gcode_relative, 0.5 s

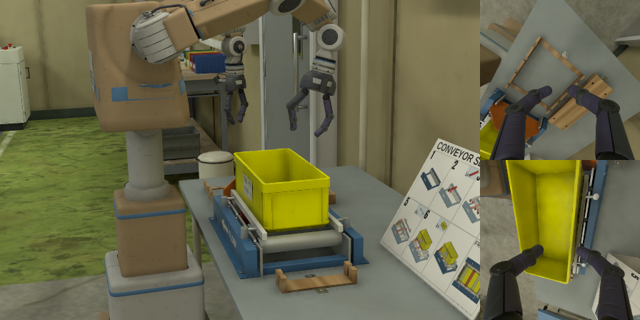R 398 -204 288, -29 1 -96, 96 -5 -29, 50, tips 0 -34 146, 0 33 147. L 337 273 235, 0 0 -100, 77 64 0, 24, tips 0 21 146, 0 -20 147. Base. Camera -177 -1708 613, 25 94 -24, 96 -26 -3

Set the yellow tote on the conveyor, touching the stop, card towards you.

M2
